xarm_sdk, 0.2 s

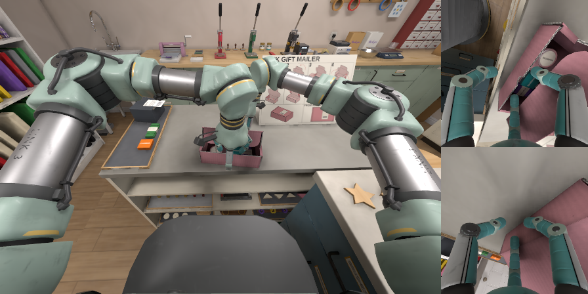R 601 -54 915, 2 35 -94, -100 1 -2, 36, tips 0 -26 147, 23 14 147, -22 13 147. L 430 -33 939, 16 -2 -99, 60 80 8, 65, tips 0 40 147, 35 -21 147, -35 -20 146. Base. Head 0 45. Camera 108 -1 1299, 70 0 -71, 0 -100 0
right.set_servo_cartesian([600.6, -54.2, 914.5, -179.0, 20.4, -90.4])
right.set_gripper_position(216)
right.move_thumb(0.0, -25.7, 146.7)
right.move_index(22.6, 13.9, 146.9)
right.move_middle(-22.3, 13.3, 146.7)
left.set_servo_cartesian([429.7, -32.5, 939.3, 175.2, 8.2, 142.4])
left.set_gripper_position(388)
left.move_thumb(0.0, 40.3, 146.6)
left.move_index(35.0, -20.6, 146.5)
left.move_middle(-35.0, -20.0, 146.1)
base.move(0.0, 0.0, 0.0)
head.move(0.0, 45.0)

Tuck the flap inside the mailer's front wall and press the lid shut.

right.set_servo_cartesian([600.0, -54.1, 914.3, -179.0, 20.3, -90.6])
right.set_gripper_position(222)
right.move_thumb(0.0, -25.0, 146.7)
right.move_index(22.7, 16.1, 146.5)
right.move_middle(-22.1, 13.3, 146.4)
left.set_servo_cartesian([403.1, -30.0, 960.1, 179.6, 0.8, 142.7])
left.set_gripper_position(391)
left.move_thumb(0.0, 40.7, 146.6)
left.move_index(35.3, -20.6, 146.6)
left.move_middle(-36.7, -19.0, 147.1)
base.move(0.1, 0.1, 0.0)
